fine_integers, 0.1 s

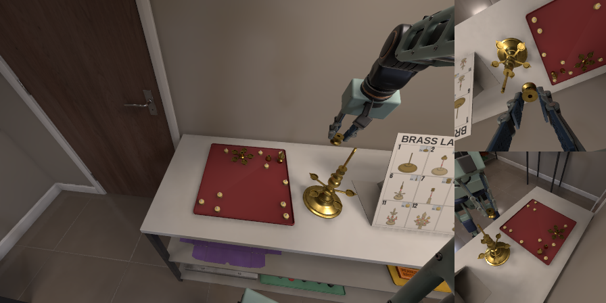R 546 23 357, 34 4 -94, -10 99 0, 30. Camera -4 166 727, 66 27 -70, 38 -93 0
54591,2253,35718,-1430,27944,292,3024

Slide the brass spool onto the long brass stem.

55075,-2089,36818,-1353,27930,228,0
